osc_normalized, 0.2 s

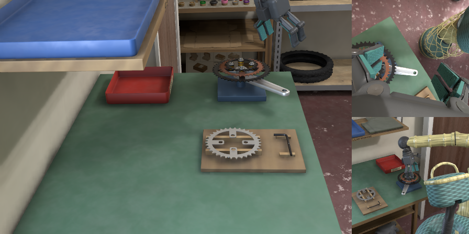R 574 -349 191, -35 -5 -94, -44 89 11, 112. Camera 1052 818 667, -11 -86 -51, -99 16 -6

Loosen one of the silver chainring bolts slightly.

[0.060, -0.021, -0.011, 0.007, -0.131, -0.025, -1.00]
